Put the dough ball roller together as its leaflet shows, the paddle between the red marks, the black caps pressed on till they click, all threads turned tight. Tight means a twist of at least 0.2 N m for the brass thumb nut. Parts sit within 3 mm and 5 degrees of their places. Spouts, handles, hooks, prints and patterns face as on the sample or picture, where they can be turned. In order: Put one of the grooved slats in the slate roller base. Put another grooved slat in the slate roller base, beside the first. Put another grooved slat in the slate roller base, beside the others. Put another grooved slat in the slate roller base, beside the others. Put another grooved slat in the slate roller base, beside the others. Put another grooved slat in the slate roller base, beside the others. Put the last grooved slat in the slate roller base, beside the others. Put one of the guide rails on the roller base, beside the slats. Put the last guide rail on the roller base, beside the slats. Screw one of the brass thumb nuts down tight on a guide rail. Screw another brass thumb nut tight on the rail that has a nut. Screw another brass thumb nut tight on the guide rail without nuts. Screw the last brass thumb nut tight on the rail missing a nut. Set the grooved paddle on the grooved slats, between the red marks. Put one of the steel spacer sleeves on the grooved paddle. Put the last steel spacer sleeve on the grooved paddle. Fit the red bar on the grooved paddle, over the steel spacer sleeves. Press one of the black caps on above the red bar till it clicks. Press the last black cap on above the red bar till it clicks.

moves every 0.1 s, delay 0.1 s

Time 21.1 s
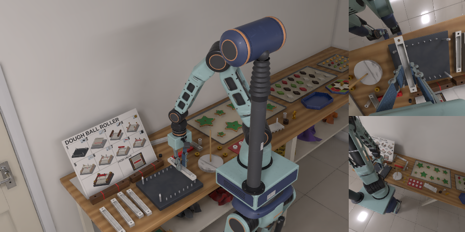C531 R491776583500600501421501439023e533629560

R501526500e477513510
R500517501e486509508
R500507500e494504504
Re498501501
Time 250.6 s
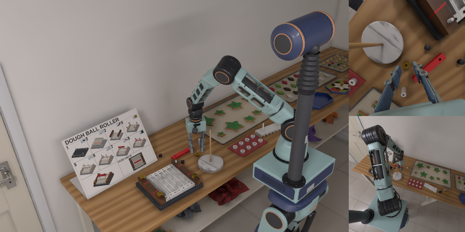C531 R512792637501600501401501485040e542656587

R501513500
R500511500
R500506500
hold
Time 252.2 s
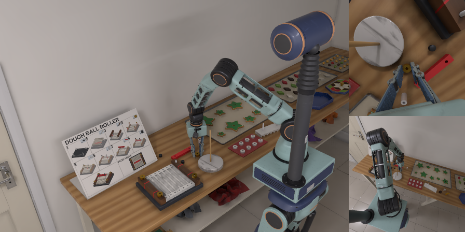C531 R513798637500600500401500485026e541660590

hold
R500491500
R500480499500498500500
R498467497500491500500e511481487
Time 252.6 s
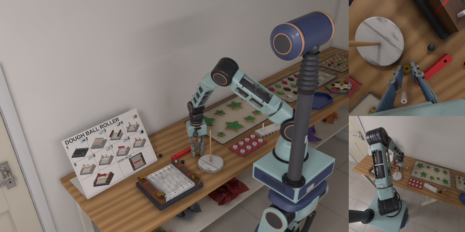C531 R513795637500600500401500485026e541659589

R495459496500481500500e515477486
R493457493500468500500
R491459490500458500500
R490465489501454499500
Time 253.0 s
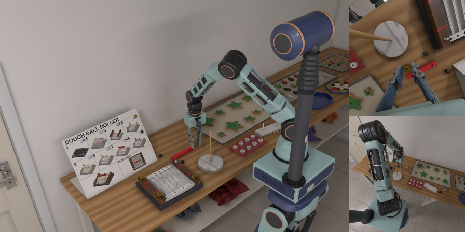C531 R510778635500600500413499450025e548649584

R489471490501453499500
R489475490500453500500
R489477490500453500500
R489480489500452500500
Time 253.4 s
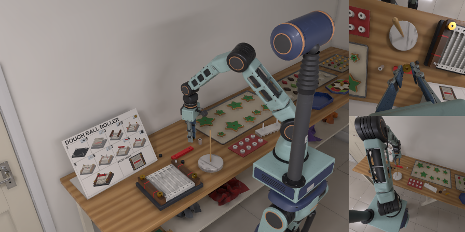C531 R506766630500600500466500406025e556642584

R489482488500452500500e509494501
R489484489500452500500
R489487489500452500500
R489490490501452500500
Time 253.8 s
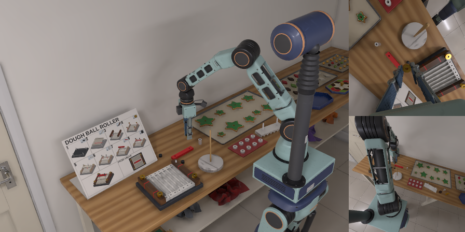C531 R501758625500600500537500407025e561639584

R489493489500452500500
R489495489500452500500
R489499489500452500500
R489503489500452500500
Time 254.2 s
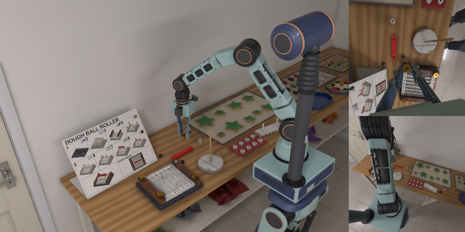C531 R496756621500600500589500455025e563638587

R489505490500453500500
R489508490500452500500e495505506
R489511489500452501500
R489514489501452501500
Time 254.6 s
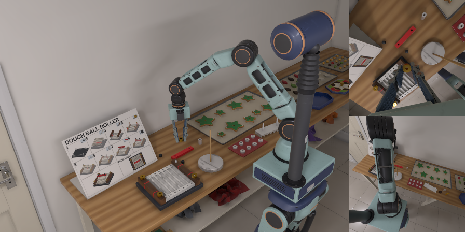C531 R491759616501600499597500525025e561641591

R490516490501453500500
R490521490500456500500
R491525491500461500500
R493530494500471500500
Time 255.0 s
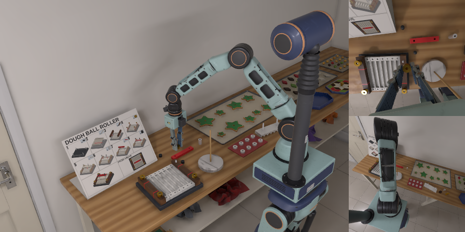C531 R487767611501600500560500580025e558645595

R496531496500481501500e490517515
R498525498500491501500e493514512
R500516500e495508506
R500507500500500500500e497504502
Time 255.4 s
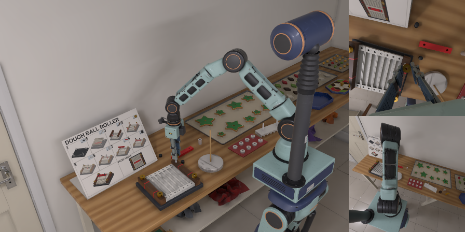C531 R485778610500600500539500592025e553652601

hold
hold
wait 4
R499500497
R497500495
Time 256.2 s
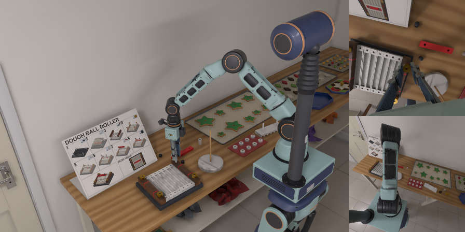C531 R485779610500600500539500592025e553653601

hold
R499499499
hold
hold
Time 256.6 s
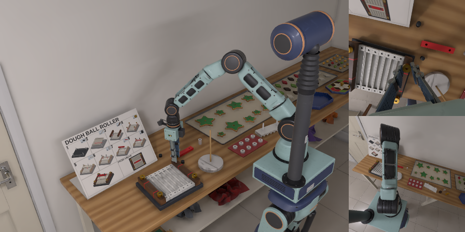C531 R485779609500600500539500592025e552653601

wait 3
R500503500
R500506500
R500507500
R500506500
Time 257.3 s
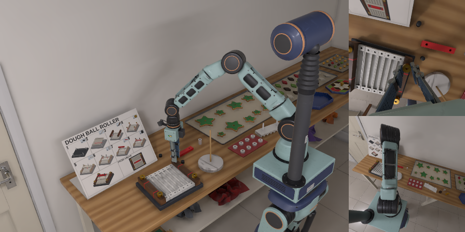C531 R485780609500600500539500592025e552654601

hold
R500501500
hold
hold
R500502500
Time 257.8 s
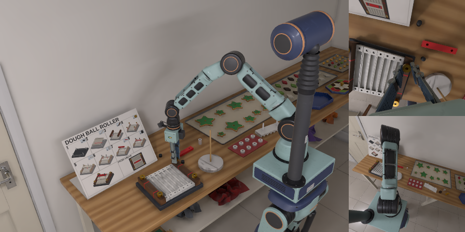C531 R485782609500600500539500592025e551654601

R500503500
hold
R500502500
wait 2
R500501500500513500500
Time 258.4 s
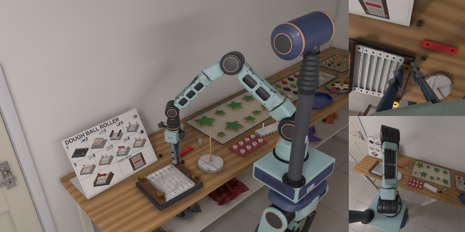C531 R485783609500600500539500592025e551655601

R500501500500529500500
R500501500500542500500
R500501500500551500500
R500501500500554500500
